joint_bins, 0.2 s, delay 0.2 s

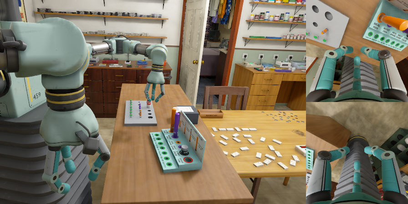R joints 134 61 -123 120 -102 103 1, 391 -321 303, 1 0 -100, -95 -32 -1, 43, tips 0 -29 147, 26 15 147, -25 15 146. L joints 98 71 -99 104 -115 106 -19, 425 405 192, -7 -10 -99, 95 -30 -3, 23, tips 0 20 146, 17 -10 146, -17 -10 147. Torso joints 477. Base. Camera 579 -617 592, -14 92 -37, 98 17 4

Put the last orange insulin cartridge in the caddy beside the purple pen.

128 128 128 128 128 128 128 77 128 128 128 128 128 128 128 128 128 128 137 123 128 125 129 93 42 128 128 128 128 128 128 128 128 128 128 128 128 128
